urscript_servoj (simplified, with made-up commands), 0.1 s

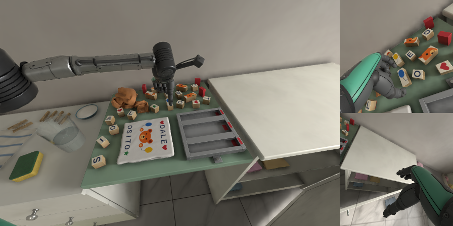R joints 75 129 -22 119 124 -77 10, 353 -408 312, 0 0 -100, 100 0 0, 96, tips 15 -12 123, 21 106 124, 4 106 125, -13 107 122, -28 104 102. L joints 118 41 -103 102 61 -82 90, 618 153 60, 0 -1 -100, -90 -43 0, 42, tips 15 -7 124, 15 -86 125, 6 -44 74, -10 -40 66, -22 -39 59. Torso joints 129. Base. Head 15 28. Camera 212 23 377, 68 22 -69, 24 -97 -7
right: servoj([1.3063, 2.2477, -0.3827, 2.0739, 2.1619, -1.3464, 0.1761])
right: rq_move(0)
right: set_thumb([0.015, -0.012, 0.123])
right: set_index([0.021, 0.106, 0.124])
right: set_middle([0.004, 0.106, 0.125])
right: set_ring([-0.013, 0.107, 0.122])
right: set_little([-0.028, 0.104, 0.102])
left: servoj([2.0676, 0.7127, -1.7891, 1.7816, 1.0585, -1.4273, 1.5771])
left: rq_move(142)
left: set_thumb([0.015, -0.007, 0.124])
left: set_index([0.015, -0.086, 0.125])
left: set_middle([0.006, -0.044, 0.074])
left: set_ring([-0.010, -0.040, 0.066])
left: set_little([-0.022, -0.039, 0.059])
set_torso([0.129])
set_base([0.000, 0.000, 0.0000])
set_head([0.2547, 0.4919])

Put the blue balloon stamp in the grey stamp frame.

right: servoj([1.3080, 2.2485, -0.3835, 2.0751, 2.1626, -1.3467, 0.1762])
left: servoj([2.0687, 0.6850, -1.8179, 1.7446, 1.0594, -1.4022, 1.5895])
left: rq_move(144)
left: set_thumb([0.015, -0.008, 0.125])
left: set_little([-0.021, -0.039, 0.059])
set_base([0.000, 0.000, -0.0001])
